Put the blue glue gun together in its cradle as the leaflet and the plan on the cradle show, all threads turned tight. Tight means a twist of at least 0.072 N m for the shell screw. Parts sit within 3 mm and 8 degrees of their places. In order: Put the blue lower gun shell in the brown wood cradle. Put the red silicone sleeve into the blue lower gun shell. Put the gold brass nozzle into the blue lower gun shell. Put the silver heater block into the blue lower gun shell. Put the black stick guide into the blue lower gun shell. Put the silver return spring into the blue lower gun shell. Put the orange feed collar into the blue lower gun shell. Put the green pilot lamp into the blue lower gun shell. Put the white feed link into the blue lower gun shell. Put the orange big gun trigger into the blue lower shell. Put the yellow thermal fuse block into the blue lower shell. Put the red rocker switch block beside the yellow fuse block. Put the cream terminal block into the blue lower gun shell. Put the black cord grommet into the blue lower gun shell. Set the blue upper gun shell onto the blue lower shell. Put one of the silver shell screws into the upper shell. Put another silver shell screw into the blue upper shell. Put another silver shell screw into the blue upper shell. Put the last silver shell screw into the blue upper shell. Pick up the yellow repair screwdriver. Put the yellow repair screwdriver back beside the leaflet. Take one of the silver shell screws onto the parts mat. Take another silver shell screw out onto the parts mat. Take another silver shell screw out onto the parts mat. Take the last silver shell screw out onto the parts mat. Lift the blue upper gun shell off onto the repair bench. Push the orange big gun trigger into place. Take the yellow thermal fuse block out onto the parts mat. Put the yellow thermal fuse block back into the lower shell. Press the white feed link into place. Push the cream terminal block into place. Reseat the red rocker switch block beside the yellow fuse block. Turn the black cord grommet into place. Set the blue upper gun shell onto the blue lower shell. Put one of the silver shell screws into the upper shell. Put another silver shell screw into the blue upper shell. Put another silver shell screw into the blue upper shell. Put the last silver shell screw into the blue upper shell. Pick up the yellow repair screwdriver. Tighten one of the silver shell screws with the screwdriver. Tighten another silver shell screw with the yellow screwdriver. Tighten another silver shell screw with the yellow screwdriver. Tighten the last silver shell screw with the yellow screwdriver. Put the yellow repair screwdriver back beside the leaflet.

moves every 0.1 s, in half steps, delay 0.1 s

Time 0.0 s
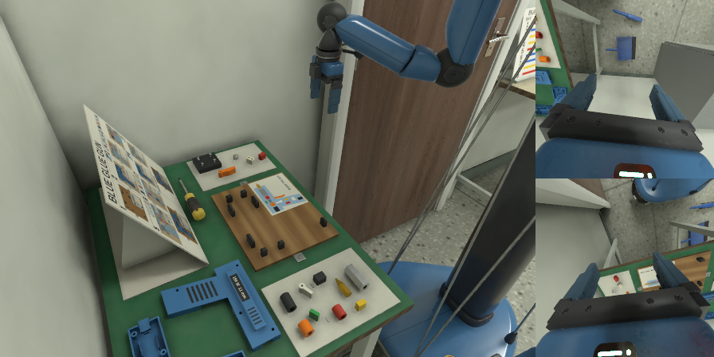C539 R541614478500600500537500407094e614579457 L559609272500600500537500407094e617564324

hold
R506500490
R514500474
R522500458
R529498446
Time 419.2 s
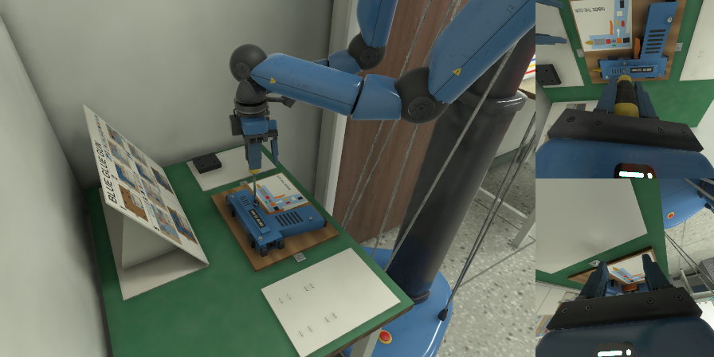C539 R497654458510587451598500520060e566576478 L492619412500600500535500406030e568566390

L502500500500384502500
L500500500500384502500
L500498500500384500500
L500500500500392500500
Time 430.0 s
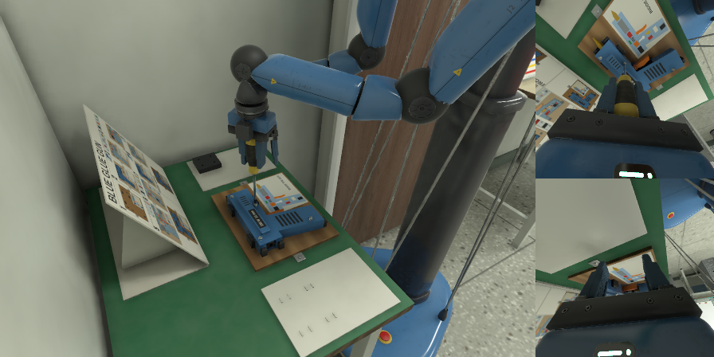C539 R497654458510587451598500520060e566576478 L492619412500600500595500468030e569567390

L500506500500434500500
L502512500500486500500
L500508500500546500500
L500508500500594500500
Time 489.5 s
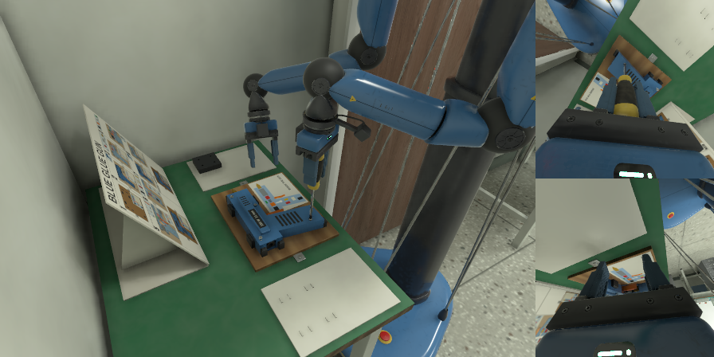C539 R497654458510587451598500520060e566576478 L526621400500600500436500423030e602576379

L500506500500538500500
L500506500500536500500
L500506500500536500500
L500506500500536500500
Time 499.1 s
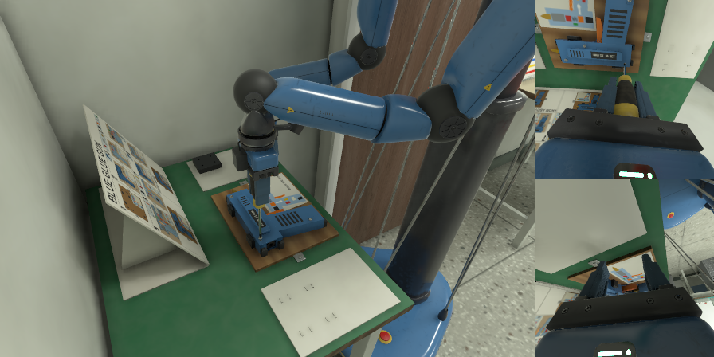C539 R497654458510587451598500520060e566576478 L496620383500600500526500403030e575570380

L502506500500616500500
L500506500500616500500
L500508500500614500500
L500508500500614500500
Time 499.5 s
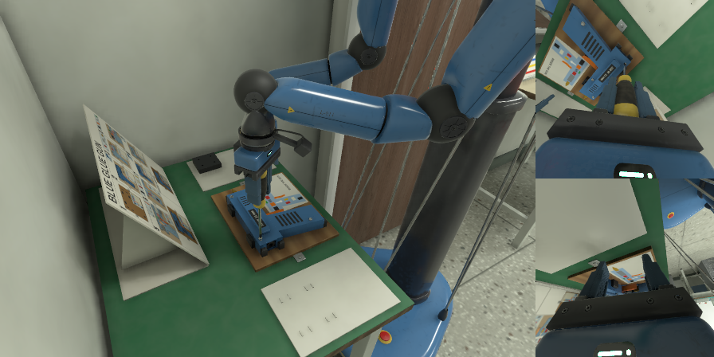C539 R497654458510587451598500520060e566576478 L496620383500600500442500419030e575570380

L502504500500614500500
L502504500500616500500
L502506500500616500500
L500506500500614500500
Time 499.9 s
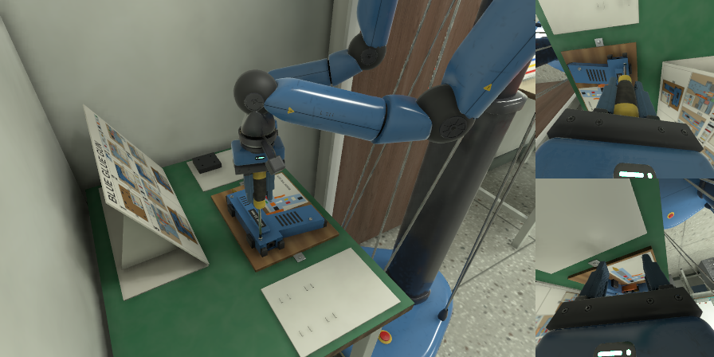C539 R497654458510587451598500520060e566576478 L496620383500600500400500492030e575570380

L500504500500614500500
L500504500500616500500
L500504500500616500500
L500504500500606500500
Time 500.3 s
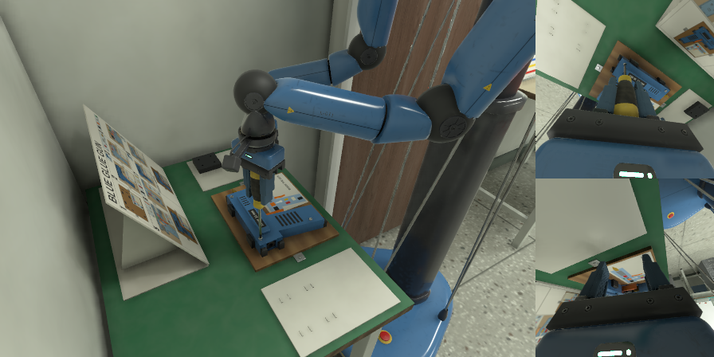C539 R497654458510587451598500520060e566576478 L496620383500600500430500572030e575570380

L502504500502566500500
hold
hold
L500504500500500500500
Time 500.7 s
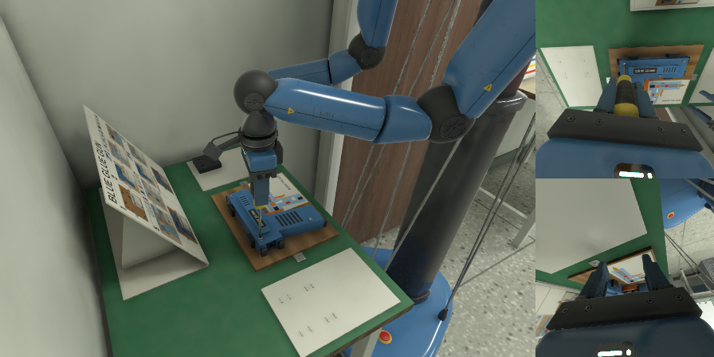C539 R497654458510587451598500520060e566576478 L496620383500600500474500597030e575570380

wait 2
L500498500
L500490500500492500500
L500490500500452500500
L500494500500408500500
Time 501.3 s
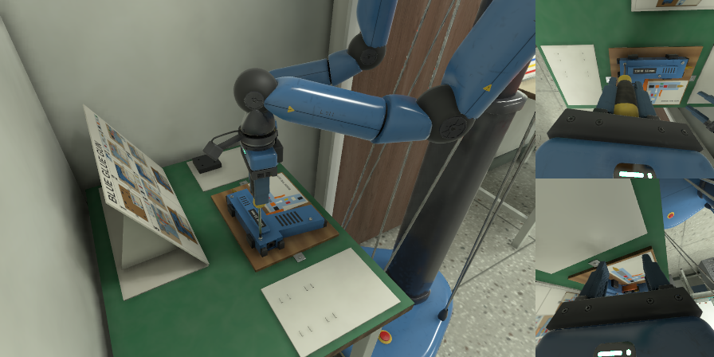C539 R497654458510587451598500520060e566576478 L496619383500600500467500594030e575570380

L502498500500388500500
L502498502500384500500
L500500502500384500500
L500500500500386500500
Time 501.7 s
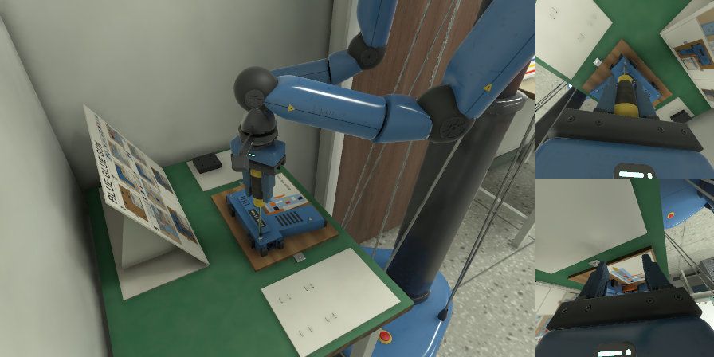C539 R497654458510587451598500520060e566576478 L496619383500600500407500537030e575570380

L500500500500386500500
L500500500500384500500
L500498500500384500500
L500498500500386500500
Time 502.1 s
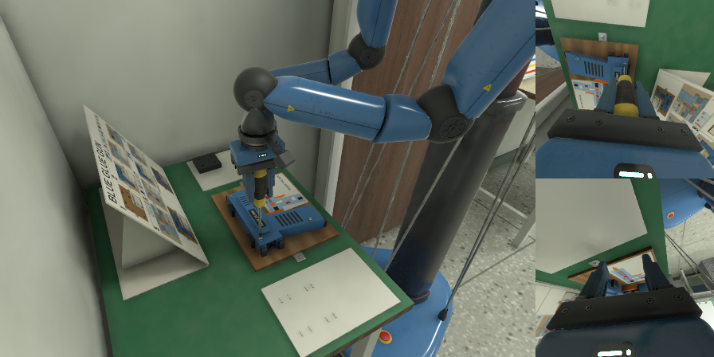C539 R497654458510587451598500520060e566576478 L496619383500600500412500452030e575570380

L500498500502386500500
L500500500502384500500
L500500500500384500500
L500500500500384500500
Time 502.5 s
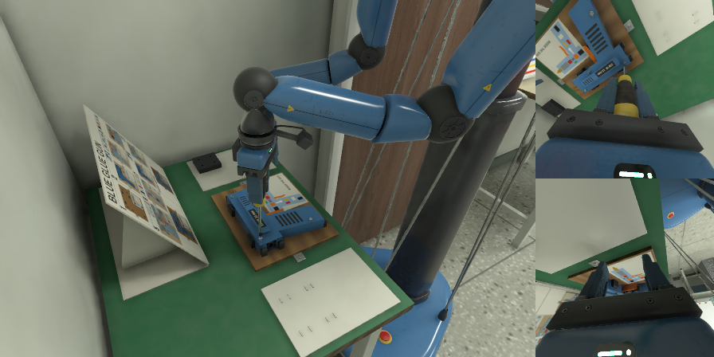C539 R497654458510587451598500520060e566576478 L496619383500600500482500402030e575570380

L500498500500384500500
L502498500500384500500
L500498500500386500500
L500500500500386500500
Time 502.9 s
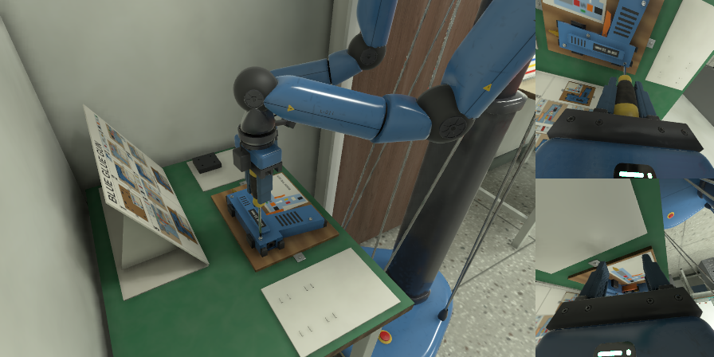C539 R497654458510587451598500520060e566576478 L496619383500600500565500424030e575570380

L500500500500384500500
L502500500500384500500
L502498500500384500500
L500500500500392500500
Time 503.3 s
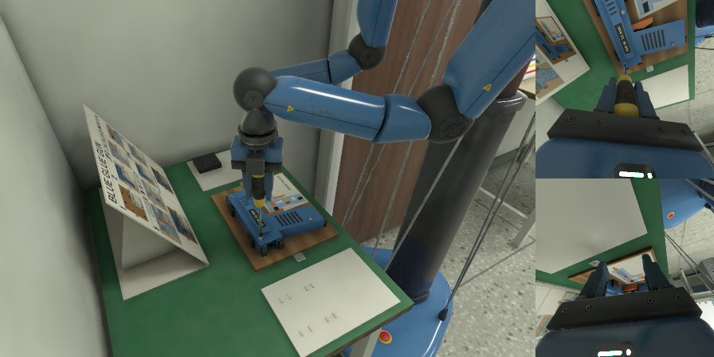C539 R497654458510587451598500520060e566576478 L496619383500600500600500502030e575570380

L500506500500434500500
L500512500500486502500
L500510500500546502500
L500508500500594500500
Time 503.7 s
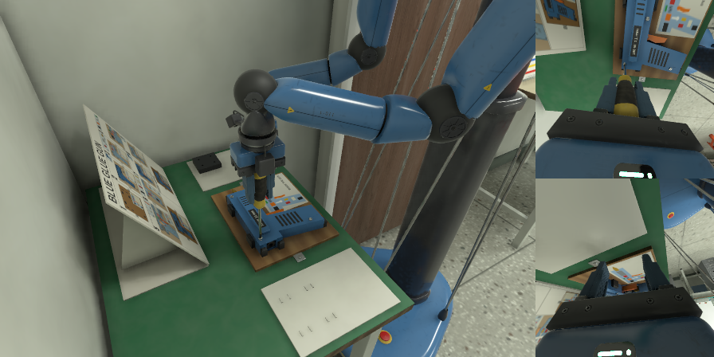C539 R497654458510587451598500520060e566576478 L496620383500600500594500535030e575570380

L500506500500612500500
L500506500500616500500
L500506500500618500500
L500506500500618500500
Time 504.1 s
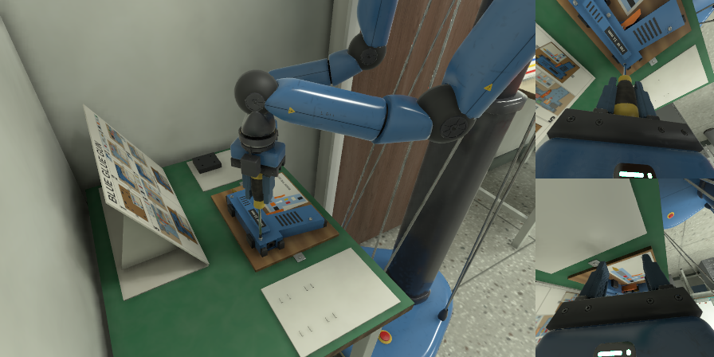C539 R497654458510587451598500520060e566576478 L496620383499600500588500453030e575570380

L500506500500616500500
L500506500500616500500
L500506500500618500500
L500506500500618500500
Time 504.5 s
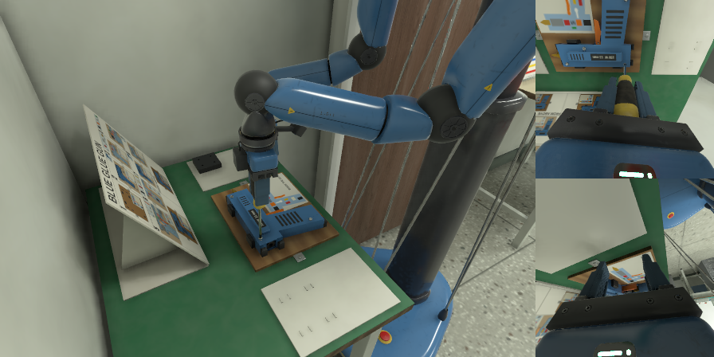C539 R497654458510587451598500520060e566576478 L496620383500600500520500402030e575570380

L500506500500616500500
L500506500500616500500
L500506500500618500500
L500506500500618500500
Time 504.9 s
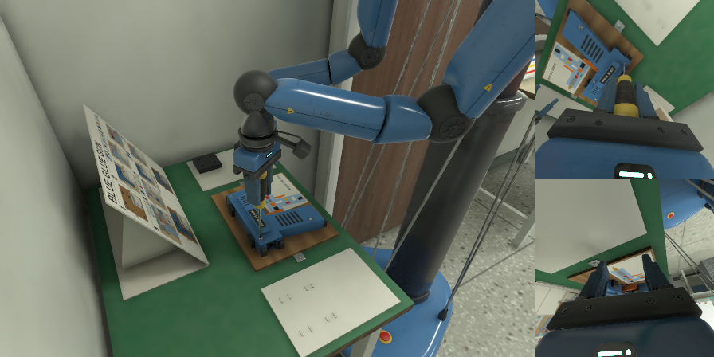C539 R497654458510587451598500520060e566576478 L496620383500600500436500423030e575570380

L502506500500618500500
L502506500500618502500
L500506500500616500500
L500506500500616500500
